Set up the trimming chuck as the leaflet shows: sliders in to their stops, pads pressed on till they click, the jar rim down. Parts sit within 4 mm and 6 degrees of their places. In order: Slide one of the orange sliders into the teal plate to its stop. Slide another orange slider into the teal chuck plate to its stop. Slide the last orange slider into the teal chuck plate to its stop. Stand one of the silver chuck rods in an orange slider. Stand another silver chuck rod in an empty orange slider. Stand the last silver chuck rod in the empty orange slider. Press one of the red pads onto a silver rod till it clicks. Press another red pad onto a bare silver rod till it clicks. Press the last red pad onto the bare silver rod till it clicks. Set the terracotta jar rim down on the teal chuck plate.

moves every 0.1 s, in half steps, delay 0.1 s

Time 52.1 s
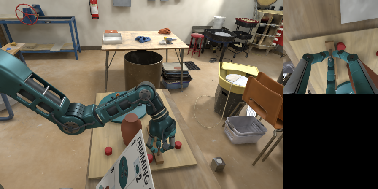C534 R520634360500600500412500548009t500487652i512507653m489506653e443601362

Rt500501500i498499499m502499499
Rt500504497i493496496m507496496
Rt500508495i488493493m512493493
Rt500511494i486492491m514492491
hold
hold
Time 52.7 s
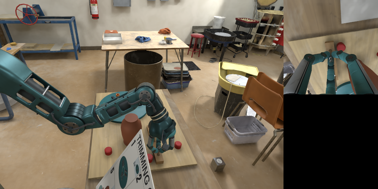C534 R520635360500600500412500548005t500489652i510506652m491505652e443601362

R500486500
R500470500
R500446503
R497424508500498500500
R491412526500492500500
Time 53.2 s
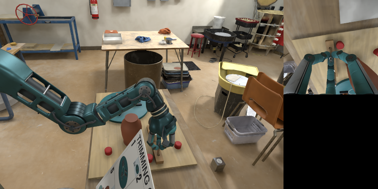C534 R520626360500600500412500548005t500489652i510506652m491505652e447598363

R481416548499488501500
R471440573499482501500
R465466590501478501500
R459484598501474501500
R453496601501474501500
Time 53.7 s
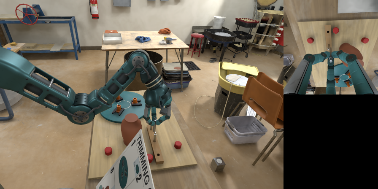C534 R513610378500600500406500534005t500489652i510506652m491505652e447596373

R447500597500474500500
R443500593500474500500
R438500590501474501500
R434500585501474501500
R428500582500474500500
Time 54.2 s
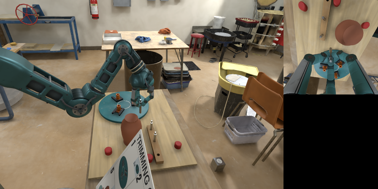C534 R497609404500600500400500509005t500489652i510506652m491505652e438599384

R423502579500474500500
R422506575501474501500
R425514569500476503500
R439532554501480501500
R458546537501486501500
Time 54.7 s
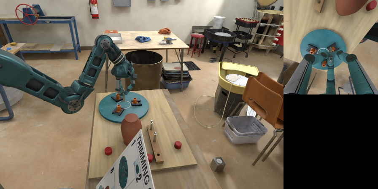C534 R478611423500600500401500487005t500489652i510506652m491505652e428603391

R479544519
R494532505
R500516500
R500504500
hold
